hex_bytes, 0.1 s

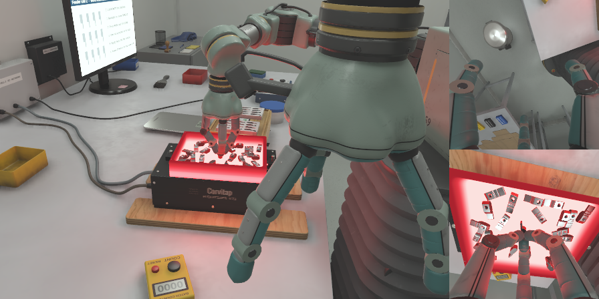R 0 376 754, 0 100 0, 90 0 -43, 1, tips 0 -9 145, 7 5 146, -7 3 145. L 90 191 231, 0 100 0, 5 0 100, 142, tips 0 82 147, 71 -41 147, -71 -41 147. Base. Camera 517, 1 45 89, 100 -2 0

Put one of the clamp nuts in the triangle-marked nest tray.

800800800800800800FFF8008008007F27FA7F980D7F97F9800800800800800800000800800800800800800800800800800800800
